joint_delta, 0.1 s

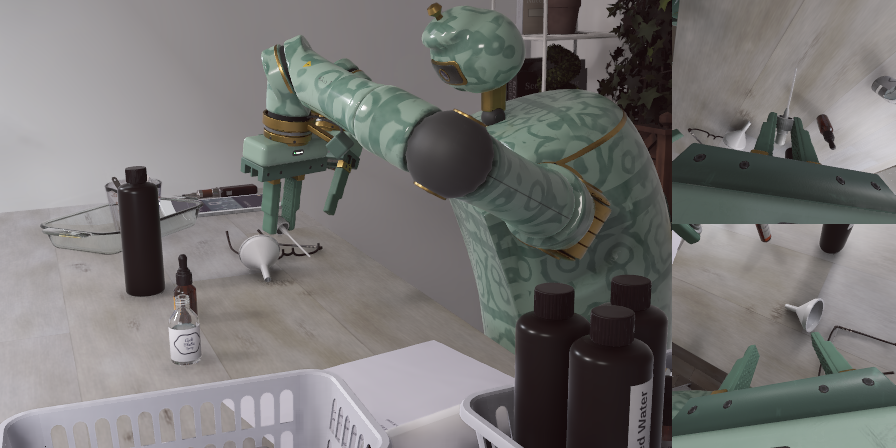R joints 129 36 -77 129 -113 91 22, 456 -35 106, 35 41 -84, 76 -65 0, 74. L joints 141 47 -93 108 151 -111 46, 512 178 130, 13 -16 -98, 81 59 1, 21. Torso joints 139. Camera 559 1379 415, -10 -97 -24, -99 11 -3

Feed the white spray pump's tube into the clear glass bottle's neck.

R494453515467449460545500 L468573551501441554440479
